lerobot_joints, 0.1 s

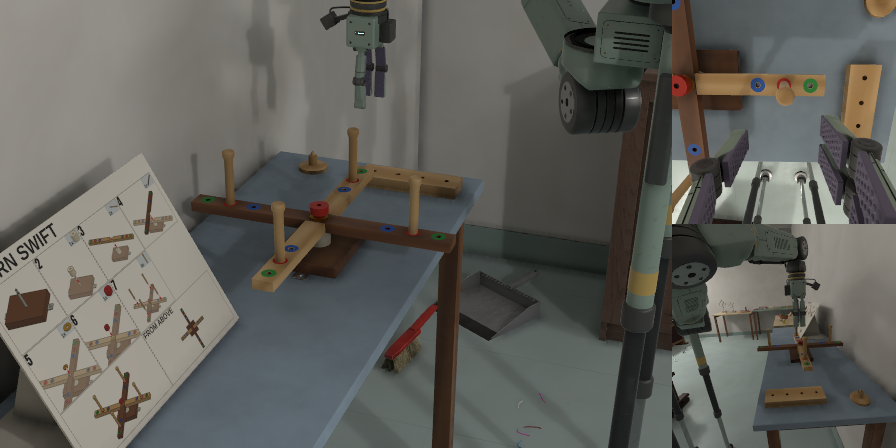R joints 60 113 -71 113 -61 96 56, 631 26 244, 1 1 -100, 5 -100 -1, 60. Torso joints 618. Base. Camera -57 1765 898, 36 -82 -44, -92 -39 -1
{"j1.pos": 59.6, "j2.pos": 113.2, "j3.pos": -71.0, "j4.pos": 112.7, "j5.pos": -61.2, "j6.pos": 96.5, "j7.pos": 56.1, "grip.pos": 50, "t1.pos": 617.7, "forward.pos": 0.0, "left.pos": 0.0, "turn_left.pos": 0.0}

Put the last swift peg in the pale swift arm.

{"j1.pos": 59.8, "j2.pos": 113.3, "j3.pos": -70.7, "j4.pos": 112.9, "j5.pos": -60.7, "j6.pos": 96.7, "j7.pos": 56.2, "grip.pos": 50, "t1.pos": 617.7, "forward.pos": -0.1, "left.pos": -0.2, "turn_left.pos": 0.0}
